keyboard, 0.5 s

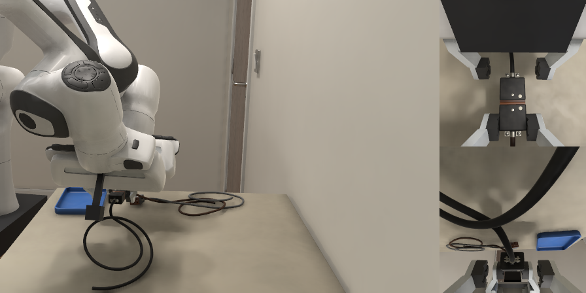R -184 312 913, 4 84 55, -100 0 7, 50. L -180 317 970, -5 73 -68, -100 0 7, 25. Camera 405, 1 22 97, 100 -5 0

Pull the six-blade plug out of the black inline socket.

R> d1 f7 w17 L> x25
